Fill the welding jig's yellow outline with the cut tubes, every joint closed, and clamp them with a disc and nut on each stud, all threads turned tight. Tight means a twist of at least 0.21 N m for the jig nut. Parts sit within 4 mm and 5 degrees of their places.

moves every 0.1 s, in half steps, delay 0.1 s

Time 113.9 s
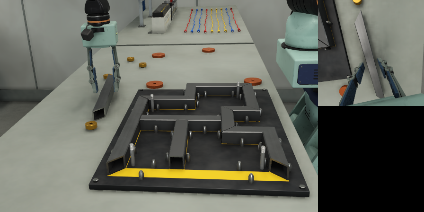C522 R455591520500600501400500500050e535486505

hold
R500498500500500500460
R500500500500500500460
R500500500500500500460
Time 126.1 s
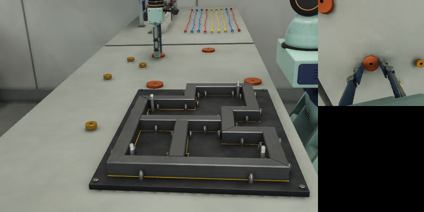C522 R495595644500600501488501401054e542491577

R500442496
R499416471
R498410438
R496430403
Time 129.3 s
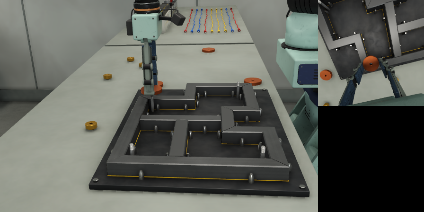C522 R490579486499600500488500401054e563460500

R501516502
hold
hold
hold
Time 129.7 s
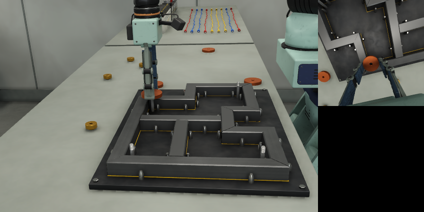C522 R491581486499600500488500401054e563461499

R500512500
R500522500
R501518502
hold
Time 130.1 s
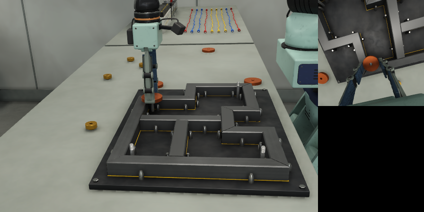C522 R491585486499600500488500401054e561462499

hold
R498500501500500500510
hold
hold
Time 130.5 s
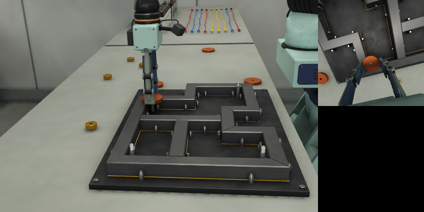C522 R490585486499600500488500401064e561462499

hold
R500496500
R498472505500498500500
R493448517500492500500
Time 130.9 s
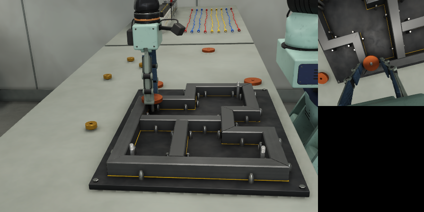C522 R490582486499600500488500401064e562461499

R474450555500474500500
R453470597500454500481e478498545
R441488623500444500500
R441498628500442500500
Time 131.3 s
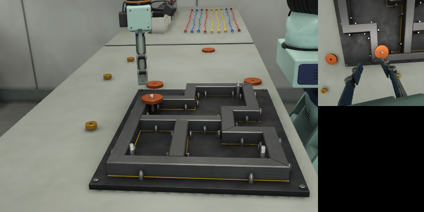C522 R481575505499600500518500402052e558460509

R440500626500442500500
R440500626500440500500
R439500624501440502500
R440500626501442502500
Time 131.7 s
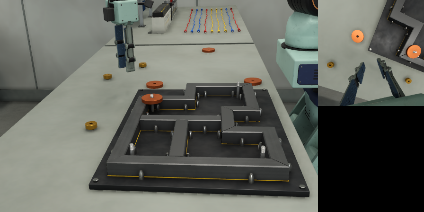C522 R468575532500600500559500420045e547466524

R440500626501442502500
R441504623501442502500
R444514620501444502500
R447526614501448502500
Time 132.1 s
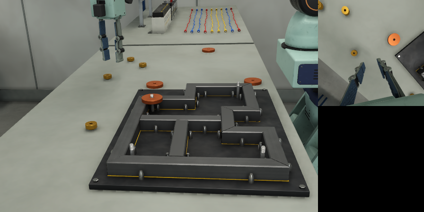C522 R455576560500600500588500453045e536478540

R463538579501464502500
R480540541501480502500
R490526516501490502500
hold
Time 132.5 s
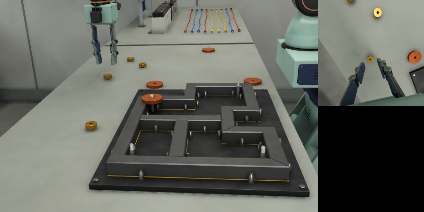C522 R450584572500600500596500471045e531489549

R499500498
hold
hold
hold
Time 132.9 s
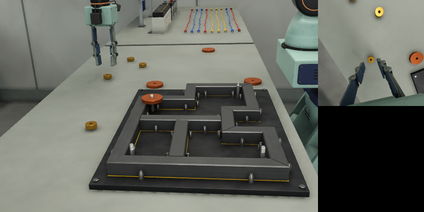C522 R449584572500600500596500471045e531488548

R501524502501500502500
R501548502
R500558500
R500548500e488520495
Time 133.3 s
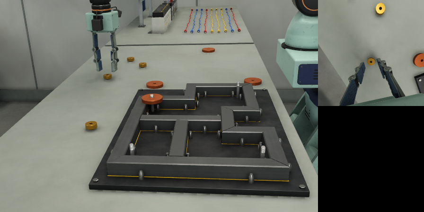C522 R449592572499600500596501471045e530491549

R500530500
hold
R500500500
R502498499500500500460
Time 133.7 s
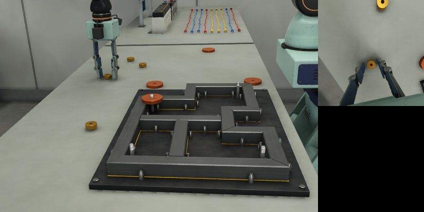C522 R450596572499600500596501471045e529493548

R500500500500500500460
R500500500500500500460
R500500500500500500466
hold
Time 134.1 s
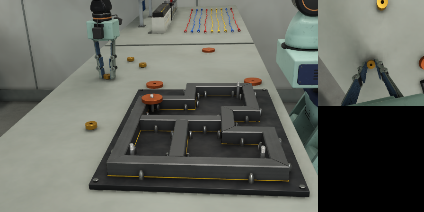C522 R450595572499600500596501471029e529492548

hold
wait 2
R500472500
R503444496500496500500
R513420476500482500500
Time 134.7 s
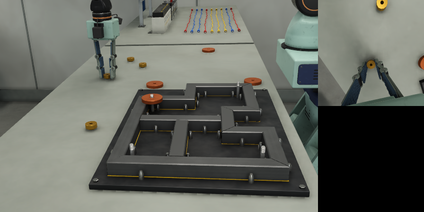C522 R450591572499600500596501471029e530489548

R524414450500464500500
R538430419502442499500
R550458394501424497500
R555480383501414497500
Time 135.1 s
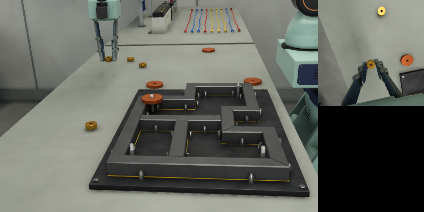C522 R456576558498600500600502505029e540473541

R556492385499414498500
R555498383499414498500
R555500383499414498500
R555500383499414498500
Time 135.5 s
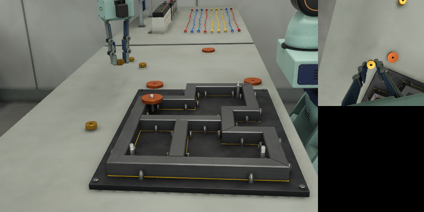C522 R468574532499600500576501565029e549464535

R555500383499414498500
R557500382499414498500e523480470
R557500382499414498500
R555500386497416499500
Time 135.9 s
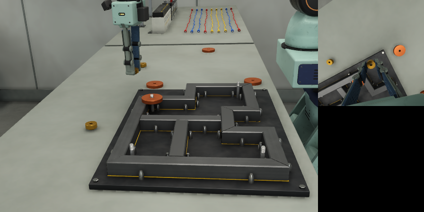C522 R481574506499600500519500598029e555459529

R550506394497422499500
R534516425499444498500
R521526453499466498500
R510520479497484499500
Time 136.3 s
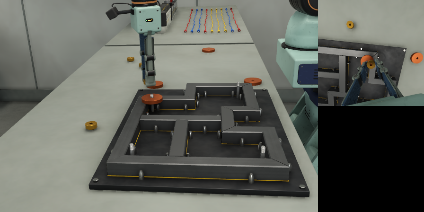C522 R491576486500600500469500595029e554460525

hold
R500498500
hold
hold
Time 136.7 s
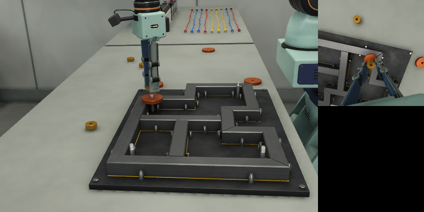C522 R491578485500600499465501594029e554460525

hold
R498504501
R498510501501500502500
R500514500
R500516500
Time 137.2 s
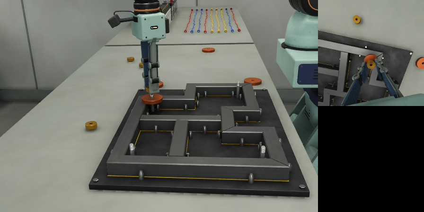C522 R491580485500600499465501594029e553460525

hold
R500504500
hold
hold
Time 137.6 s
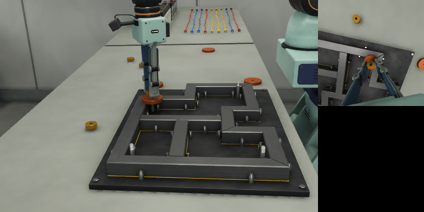C522 R491581485499600499465501594029e553461525

R500502500500548500500
R500502500499594498500
R500502500499608498500
R500502500502610499500
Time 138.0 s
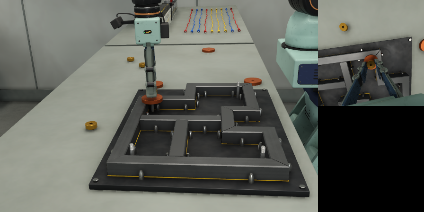C522 R491581485500600499519501598029e554460521

R500502500502612499500
R500502500500610500500
R500502500500610500500
R500502500499612498500
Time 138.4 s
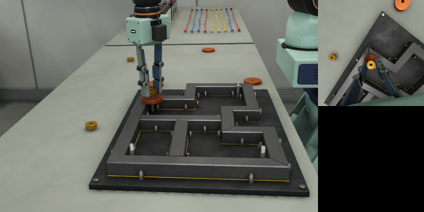C522 R491581485499600499587501550028e557459515

R500502500499610498500
R500502500501610497500e510502466
R500502500501610497500
R500502500501612497500
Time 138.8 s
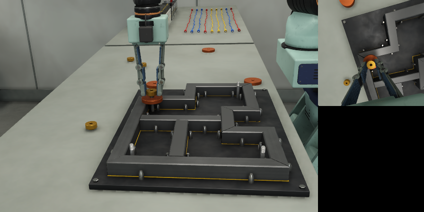C522 R491581485499600499595500468028e559459509

R500502500501610497500
R500502500501610497500
R500502500499610498500
R500502500499610498500e509506469
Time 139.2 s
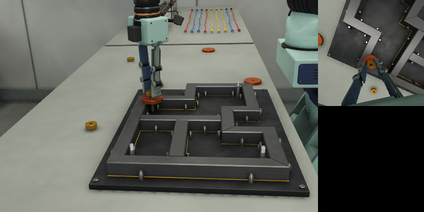C522 R491581485499600500539500408028e561460503

R500502500499610498500
R500502500499610498500
R500502500499612498500
R500502500501610497500
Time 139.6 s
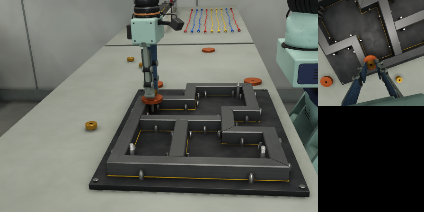C522 R491581486500600499457499410028e563461497

R500502500501610497500e511514463
R500502500501610497500
R500502500501612497500
R500502500501610497500
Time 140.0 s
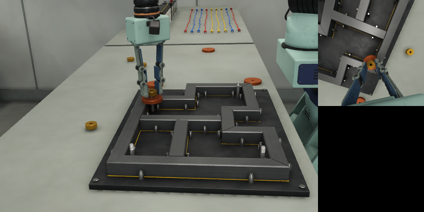C522 R491581486499600498404499472028e566464490

R500502500503610496500
R500502500503612496500e508524458
R500502500501610497500
R500502500501610497500
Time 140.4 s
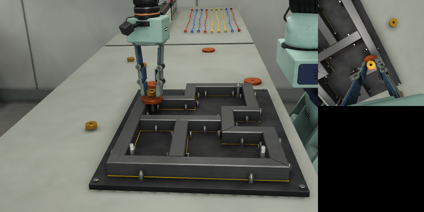C522 R491581486499600499416500554028e568468482

R500502500500610496500
R500502500500610496500e504530464
R500502500501610497500
R500502500501602497500
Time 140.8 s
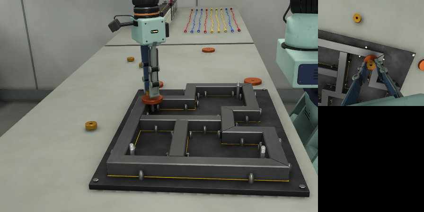C522 R491581486499600499484501599028e570474474

R500502500501562497500
R500502500502522499500
R500502500500504500500
hold
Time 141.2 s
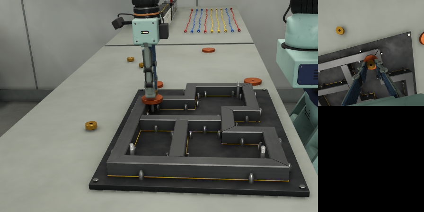C522 R491581486499600499512501599028e570476472

R500502500500500500510
hold
hold
hold
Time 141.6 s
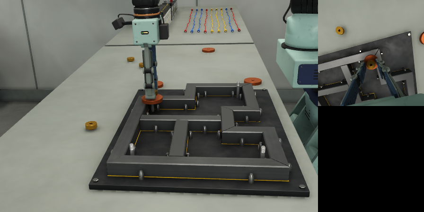C522 R491581486499600499512501599039e570476472

R500500500500492500500
R500500500500452500500
R500500500499410503500
R500500500499392503500e494476528
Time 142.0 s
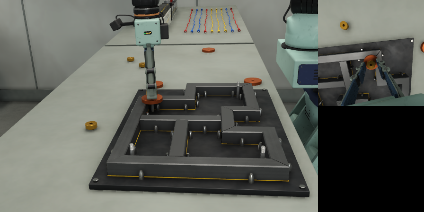C522 R491581486500600499477501597039e569473475

R500500500499388503500
R500500500499390503500
R501498502499390503500
R500498500499388503500
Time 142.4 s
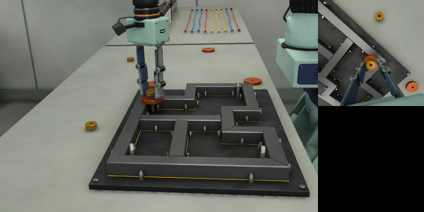C522 R491581486500600499412500547039e567468483

R500500500501390502500
R500500500501390502500
R500500500498390501500
R500500500498390501500e490488530
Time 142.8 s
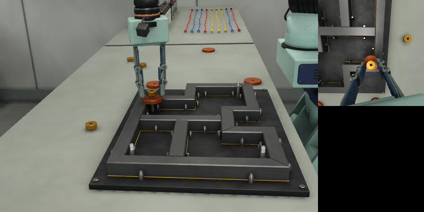C522 R491582486500600499407500464039e565464491

R498500501499388503500
R500500500499386503500
R500498500500388500500
R500500500500390500500
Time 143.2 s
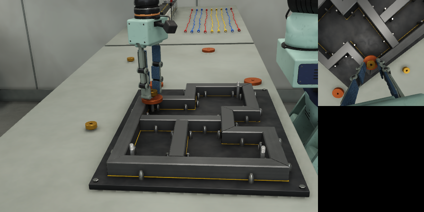C522 R491582486500600499465499406039e563462497

R500500500499390503500
R500500500499390503500
R502500499500388500500
R500500500500388500500e491498522
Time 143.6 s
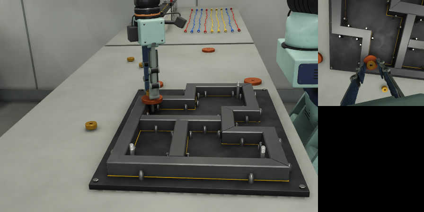C522 R491582485500600499548500412039e560460504

R500500500498390501500
R500500500499390503500
R499500503501388502500
R500500500500388500500
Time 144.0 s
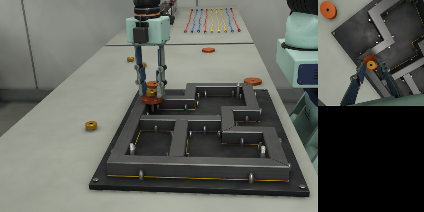C522 R491582485500600499598500478039e559460510

R500500500500390500500
R500500500500390500500
R500500500498388501500
R500500500498388501500
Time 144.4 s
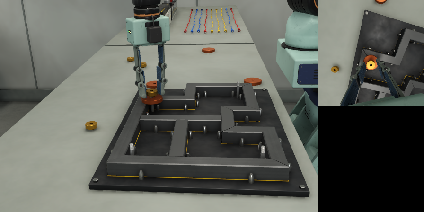C522 R491582485500600499581500559039e556460516

R500500500501388502500e493502521
R500500500501388502500
R500500500500390500500
R501500502500390500500
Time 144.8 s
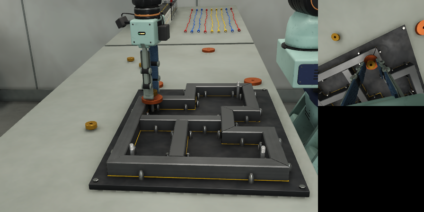C522 R491582485500600500509500600039e554461522

R500500500500396500500
R500500500500436500500
R500500500498478501461
hold
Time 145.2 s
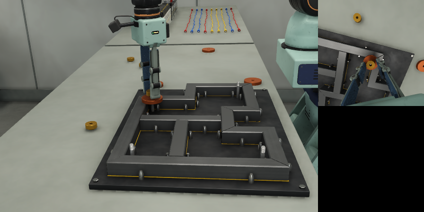C522 R491582485500600499460501592037e552461526

R500500500500502500500
hold
R498500501500508500500
R498500501500548500500
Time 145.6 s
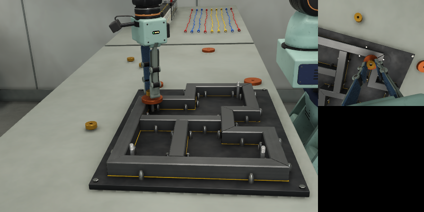C522 R491582485500600499462501593028e552461526

R498500501500590500500
R498500501500610500500
R498500501499612498500
R498500501499612498500
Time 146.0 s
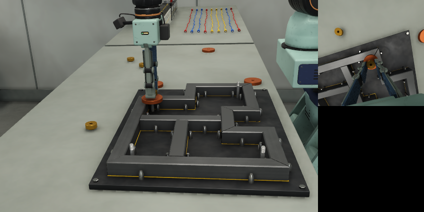C522 R491582485500600499536501593028e554460521

R499500503500612500500
R499500503502612499500
R499500503502612499500
R499500503502612499500
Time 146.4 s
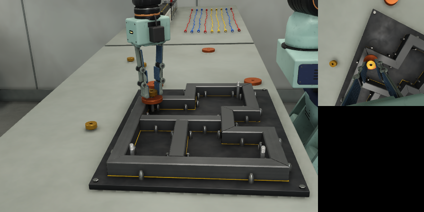C522 R491582485500600499594501535028e557460515

R499500503501612497500e512500465
R499500503501610497500
R501500502501612497500
R501500502501612497500
